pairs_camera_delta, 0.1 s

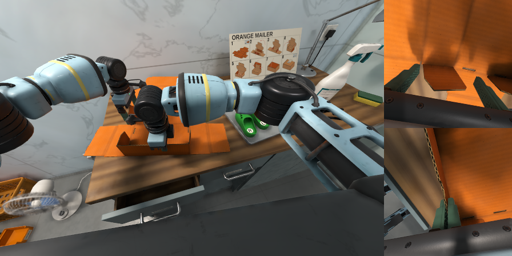R -104 72 483, 0 64 77, -3 -77 64, 3. L -279 -71 602, 0 65 76, 3 76 -65, 110. Base. Head -8 50. Camera 482, 0 -64 -77

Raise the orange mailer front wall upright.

R: position x=+1 y=+6 z=+6 rotation rx=-0.7 ry=+0.2 rz=-0.4 grip=-3 | L: position x=-2 y=+3 z=-4 rotation rx=+0.5 ry=+0.4 rz=-0.3 | base forward=+0 left=+0 turn_left=+0.0
